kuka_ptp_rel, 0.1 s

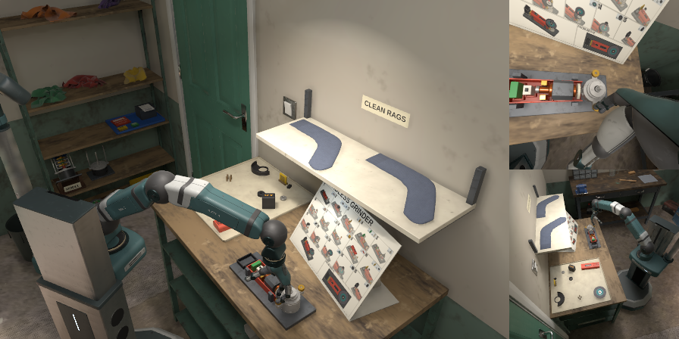R joints 89 47 59 73 -16, 77 -593 123, -17 56 -81, 23 -77 -59, 96, tips 15 -12 123, 21 102 125, 4 105 125. Torso joints 577. Base. Camera -760 -973 1139, 76 37 -54, 42 -91 -2

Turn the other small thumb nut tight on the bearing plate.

PTP_REL {A1 -0.18, A2 -0.41, A3 0.76, A4 -0.24, A5 11.75}
